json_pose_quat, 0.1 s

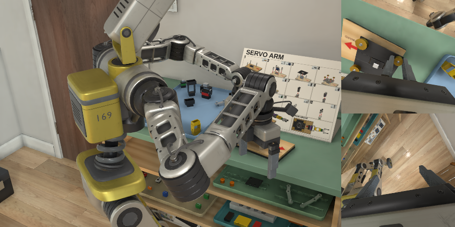R 220 -409 249, 0 0 -100, 0 -100 0, 110. L 458 3 70, 0 0 -100, -59 81 0, 22. Base. Camera -348 -1146 876, 37 81 -46, 89 -44 -6
{"right": {"position": [0.220, -0.409, 0.249], "rotation": [0.000, 1.000, 0.000, 0.000], "gripper": 0.110}, "left": {"position": [0.458, 0.003, 0.070], "rotation": [0.002, -0.311, 0.950, 0.002], "gripper": 0.022}, "base": [0.000, 0.000, 0.000]}

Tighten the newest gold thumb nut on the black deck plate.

{"left": {"position": [0.457, 0.003, 0.070], "rotation": [0.002, -0.090, 0.996, 0.001], "gripper": 0.016}}
